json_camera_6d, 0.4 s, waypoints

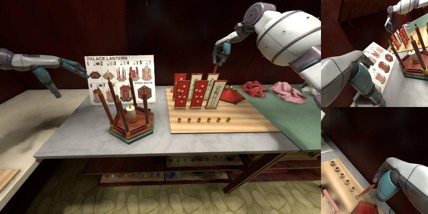R 364 -285 681, 0 78 62, -36 -58 73, 12, tips 22 35 153, 23 80 155, 9 54 93. L -408 -105 492, 24 57 79, -65 70 -31, 119, tips 22 14 152, 30 -130 154, 6 -130 154. Base. Head -1 39. Camera 433, 0 -78 -63
{"right": {"position": [0.364, -0.285, 0.681], "rotation": [-0.932, 0.223, -0.285, -0.362, -0.579, 0.731], "gripper": 0.012, "thumb": [0.022, 0.035, 0.153], "index": [0.023, 0.080, 0.155], "middle": [0.009, 0.054, 0.093]}, "left": {"position": [-0.408, -0.105, 0.492], "rotation": [0.724, 0.438, -0.532, -0.648, 0.697, -0.307], "gripper": 0.119, "thumb": [0.022, 0.014, 0.152], "index": [0.030, -0.130, 0.154], "middle": [0.006, -0.130, 0.154]}, "base": [0.000, 0.000, 0.000], "head": [-0.024, 0.676]}

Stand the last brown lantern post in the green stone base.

{"right": {"position": [0.364, -0.249, 0.711], "rotation": [-0.929, 0.227, -0.291, -0.369, -0.578, 0.728], "gripper": 0.006, "thumb": [0.022, 0.039, 0.153], "index": [0.024, 0.073, 0.155], "middle": [0.009, 0.054, 0.093]}, "left": {"position": [-0.408, -0.105, 0.492], "rotation": [0.725, 0.437, -0.532, -0.647, 0.697, -0.310], "gripper": 0.119, "thumb": [0.022, 0.014, 0.152], "index": [0.030, -0.130, 0.154], "middle": [0.006, -0.130, 0.154]}, "base": [0.000, 0.000, 0.000], "head": [-0.024, 0.676]}
